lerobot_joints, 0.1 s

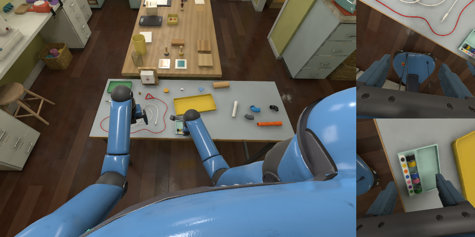R joints 0 2 87 0 -73 112, 509 -216 70, 27 0 -96, 89 -37 25, 76. L joints -21 23 91 0 -113 -162, 530 45 237, 0 0 -100, -6 -100 0, 94. Torso joints 845. Base. Camera 94 -23 935, 49 -17 -86, -33 -94 0
{"right_j1.pos": -0.1, "right_j2.pos": 2.4, "right_j3.pos": 86.6, "right_j4.pos": -0.2, "right_j5.pos": -73.4, "right_j6.pos": 111.9, "right_grip.pos": 81, "left_j1.pos": -20.7, "left_j2.pos": 22.6, "left_j3.pos": 90.8, "left_j4.pos": 0.2, "left_j5.pos": -113.1, "left_j6.pos": -162.4, "left_grip.pos": 100, "t1.pos": 845.0, "forward.pos": 0.0, "left.pos": 0.0, "turn_left.pos": 0.0}

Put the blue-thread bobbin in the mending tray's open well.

{"right_j1.pos": 0.4, "right_j2.pos": 3.9, "right_j3.pos": 84.4, "right_j4.pos": 1.1, "right_j5.pos": -74.2, "right_j6.pos": 111.0, "right_grip.pos": 81, "left_j1.pos": -20.7, "left_j2.pos": 22.7, "left_j3.pos": 90.7, "left_j4.pos": 0.2, "left_j5.pos": -113.1, "left_j6.pos": -162.4, "left_grip.pos": 100, "t1.pos": 845.0, "forward.pos": 0.1, "left.pos": 0.0, "turn_left.pos": 0.0}
